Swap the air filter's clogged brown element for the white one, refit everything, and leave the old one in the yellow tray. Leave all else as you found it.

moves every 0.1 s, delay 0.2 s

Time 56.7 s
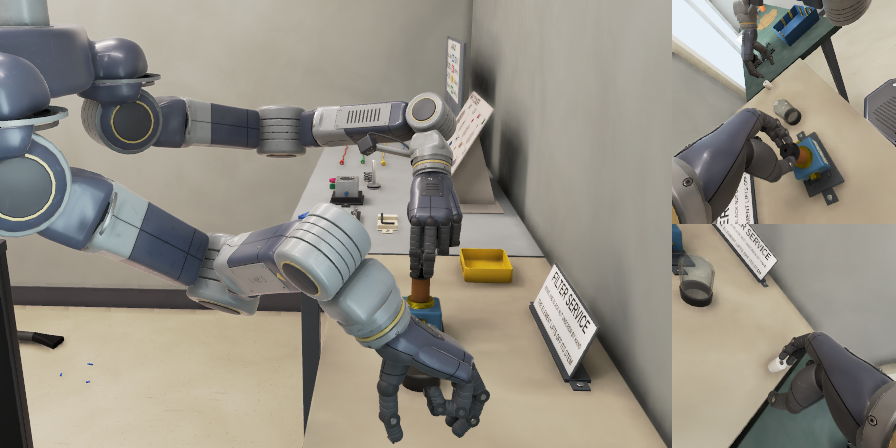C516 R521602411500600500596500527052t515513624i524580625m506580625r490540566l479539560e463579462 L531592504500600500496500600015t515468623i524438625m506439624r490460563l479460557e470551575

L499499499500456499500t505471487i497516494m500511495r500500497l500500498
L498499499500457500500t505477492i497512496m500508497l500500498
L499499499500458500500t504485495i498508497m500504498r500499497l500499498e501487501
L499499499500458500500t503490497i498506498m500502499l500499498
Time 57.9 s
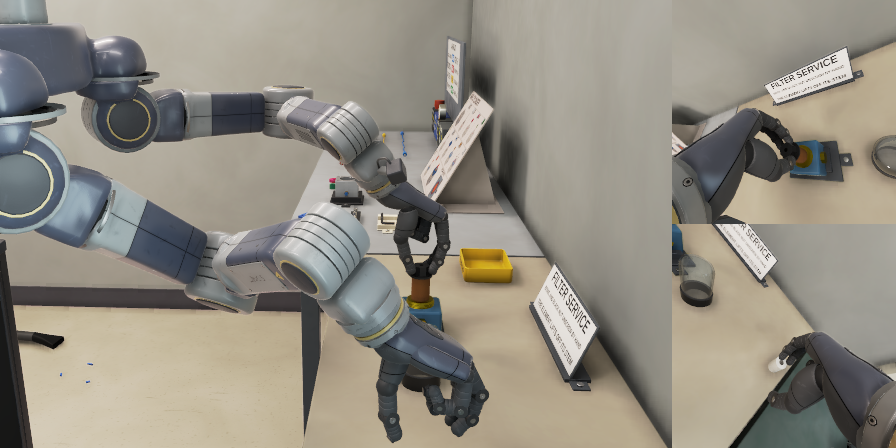C516 R521602411500600500596500527052t515513624i524580625m506580625r490540566l479539560e463579462 L531591504500600500421500438016t515469624i525438625m506439624r490458556l478458551e481541560

L499499500501453500500t502490497i499506498m500503499e513471457
L499499500500466500500t499500500i501500500m501500500e506478471
L499499501499479500500t500501500i501499500m500499500e503486482
Lt500502500i500498500m500498500
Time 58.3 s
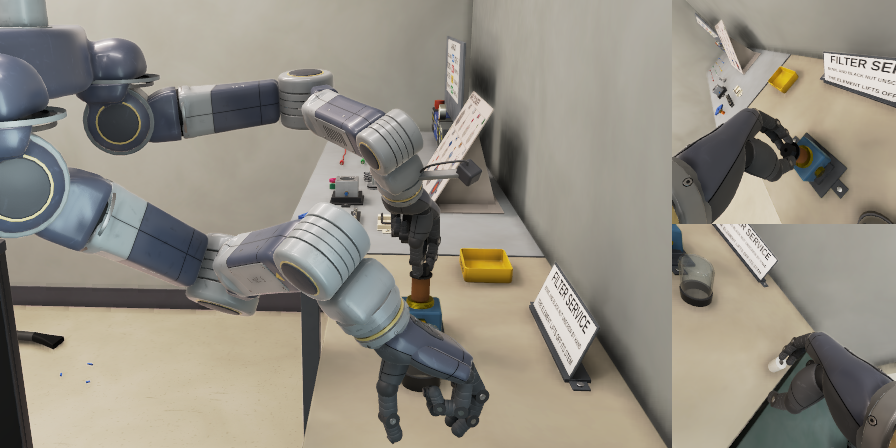C516 R521602411500600500596500527052t515513624i524580625m506580625r490540566l479539560e463579462 L531591503500600501473501404017t515469624i524437626m506438625r490458556l478458551e487530544

Lt501503500i500496500m500496500
Lt501504500i500494500m500494500r500501502l500501501
L499500500500500500500t501504500i499495500r501503503l501503503
Lt500502500r500501506l500501504
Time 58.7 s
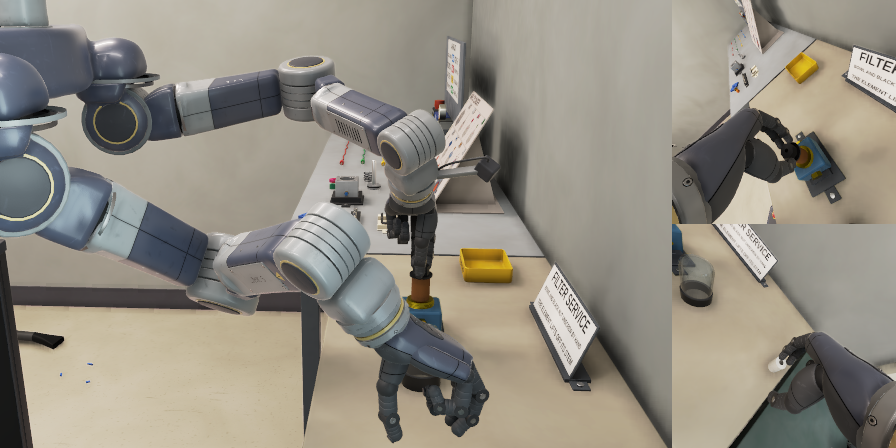C516 R521602411500600500596500527052t515513624i524580625m506580625r490540566l479539560e463579462 L531591504500600500485500401024t515473624i525434625m507435625r490458556l478458551e487528542

L499499499500503500500m500499500r500501504l500501503
L499499500500511500500r500500503l500500502e497487504
L499499500500523500500r500500502l500500503
L498499500500538500500r500500502e490483525
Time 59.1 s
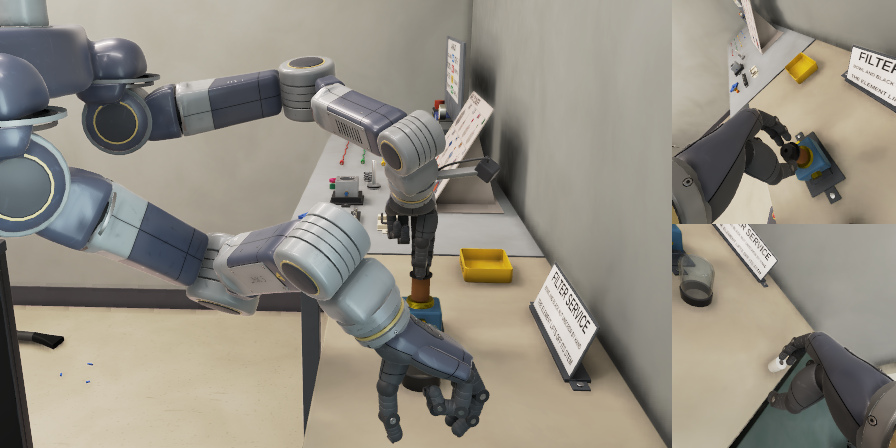C516 R521602411500600500596500527052t515513624i524580625m506580625r490540566l479539560e463579462 L531591503500600500478500402031t515476624i524430626m506431625r490460562l478461555e487526543

L498500501500549500500r500500502l501500502
L499499501500554500500r500500502l501500502
L499499500499555500500r500500502
L499499500499555500500e473500547
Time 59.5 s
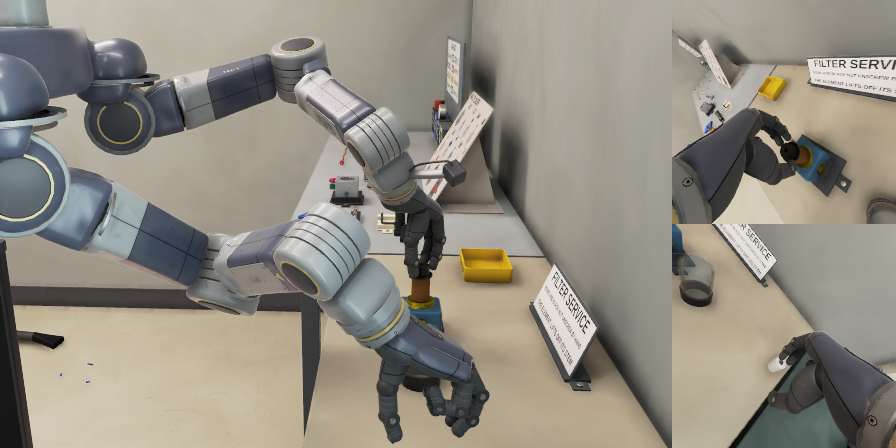C516 R521602411500600500596500527052t515513624i524580625m506580625r490540566l479539560e463579462 L531591504500600500429500430031t515476624i524430626m506431625r490460564l478460558e481521557

L499499500500553500500
L499499500500547499500e475506535
L499500499499543500500
L500499499499540500500
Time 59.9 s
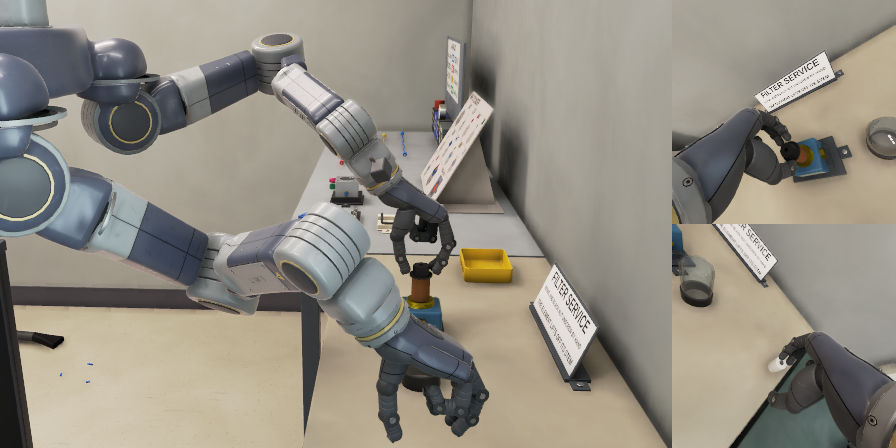C516 R521602411500600500596500527052t515513624i524580625m506580625r490540566l479539560e463579462 L530591504499600501400499502031t515476624i524430626m506431625r490460566l479460559e470521575

L501499500499537500500l500501500e488516516
L500499500499535500500
L500499500499536499500
L499499500500537499500e503545501
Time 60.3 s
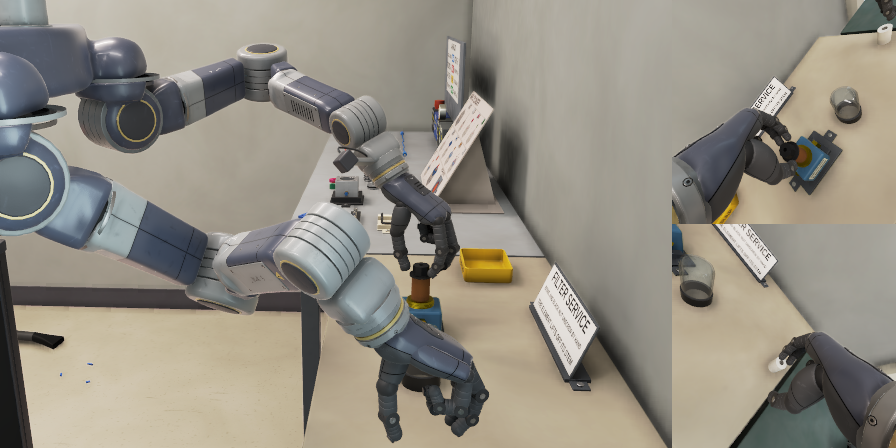C516 R521602411500600500596500527052t515513624i524580625m506580625r490540566l479539560e463579462 L531591504499600500418499557031t515476624i524430626m506431625r490460566l479461559e464528582

Re501498501 L499499499500538500500e509554491
L499500499500542500500t500495500i500505500m500504500e516544481
L499501500501547500500
L498501499501546499500t500495500i500506500m500504500
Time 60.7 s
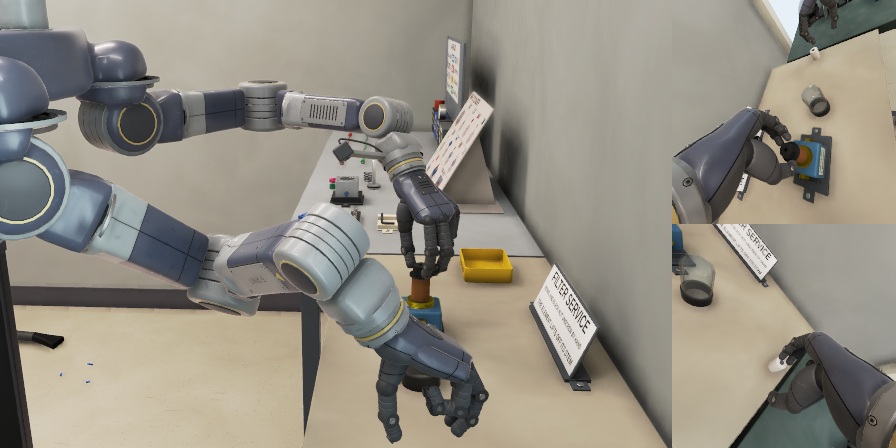C516 R521602411500600500596500527052t515513624i524580625m506580625r490540566l479539560e463578463 L531591504499600499460500592031t515476624i524430626m506431625r490460566l478461559e467547579

L498499498500535499500t500496500i500504500m500504500
L499499499500518500500t501491498i499505499m500504499r500500499
L499499500500497500500t502475491i498511496m499510496r500500497l501499498
L499499500501477500500t504462482i497518493m499516492e488498516
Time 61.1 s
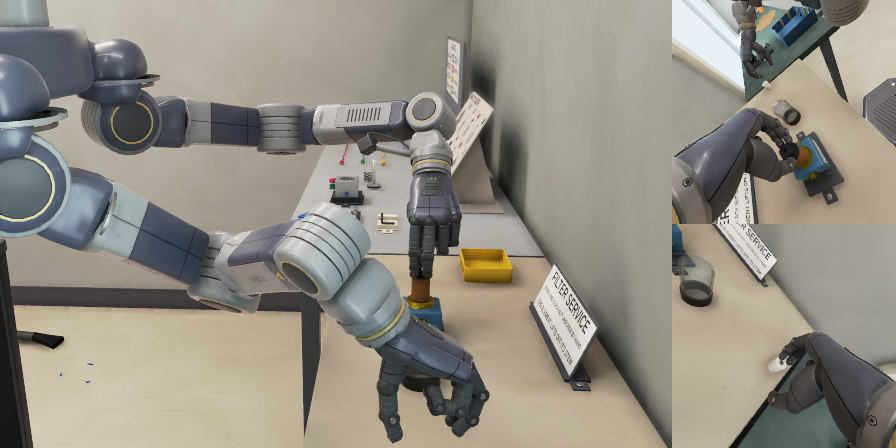C516 R521602411500600500596500527052t515513624i524580625m506580625r490540566l479539560e463579463 L531591504500600499516501599020t516471625i524437626m506436625r490460566l478461559e475550570

L499499500501460500500t503467485i498516494m499514493r500500497l501499497
L500499500501453499500t502473489i498515495m500513495r500500497e477492527
L500499499500455499500t501479493i498512496m500511496r500500497l500500498
L500499499500458500500t500480493i497511496m500510496r500500497l500500498
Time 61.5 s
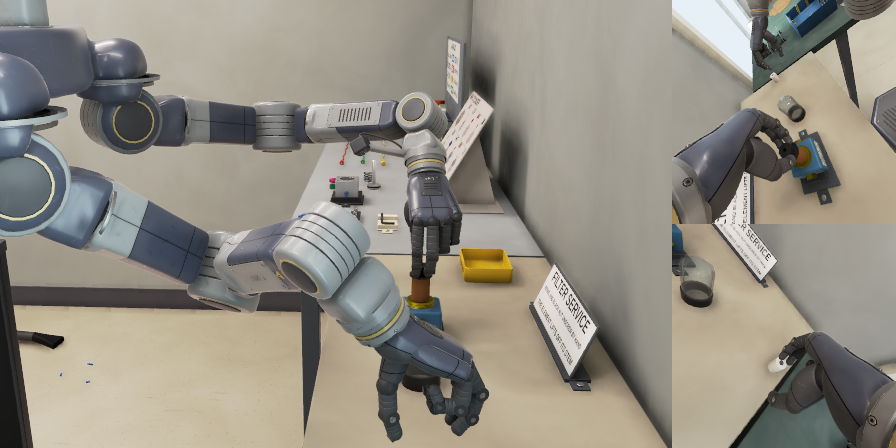C516 R521602411500600500596500527052t515513624i524580625m506580625r490540566l479539560e463578463 L530591504499600500476500597015t516468624i524438625m506437624r490460562l479460556e467548579

L500499500500459500500t500481494i498509497m499509497r500500497l500500498
L500499500500459500500t500485496i498507498m499507498l500499498
L500499500500460500500t500488496i499506498m500505498r500499498l500499498
L500499501500459500500t499490497i499505498m500504498l500499498
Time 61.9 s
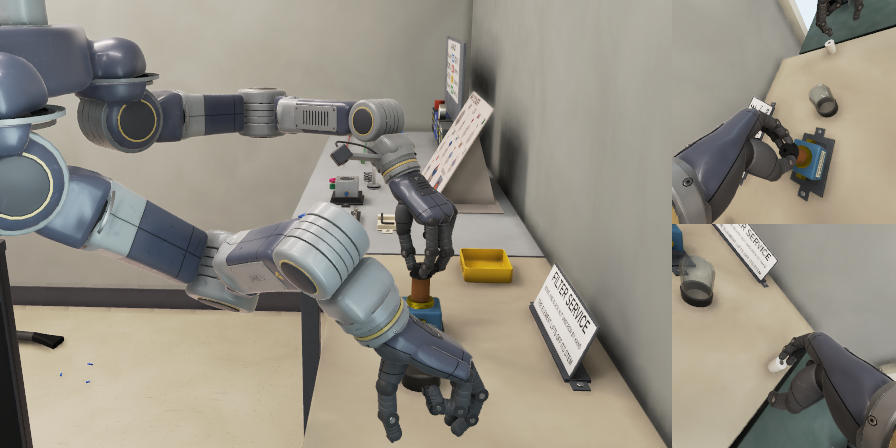C516 R521602411500600500596500527052t515513624i524580625m506580625r490540566l479539560e463578463 L530591503500600500424500565016t516469624i524438625m506437625r490460559l479460554e464540583

L500499501500457500500t499492498i499504499r500499499
L500499501500454500500t500490497i499505498m500506498r499499499l500499499
L500499501500449500500t500487496i498507498m500507497e529493464
L500499501501446500500r500499499
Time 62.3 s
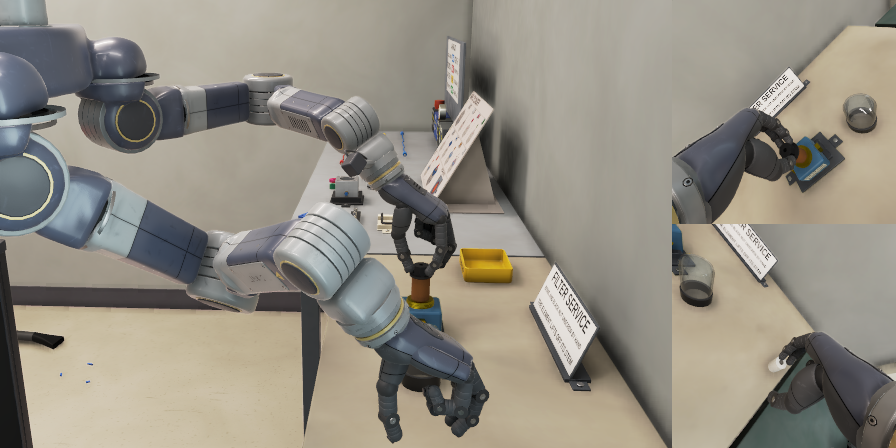C516 R521602411500600500596500527052t515513624i524580625m506580625r490540566l479539560e463578463 L531591503500600500400500508017t515469624i524438625m506436625r490459557l478459552e471536576

L499499501501444500500t500484495i499508498m499508497r500498499e530501450
L499500501500444500500t501482494e525504451
L498500502501445500500t501483495i499506498e519488452
L497500502501450501500t501491498i499503499m500504499e513478457
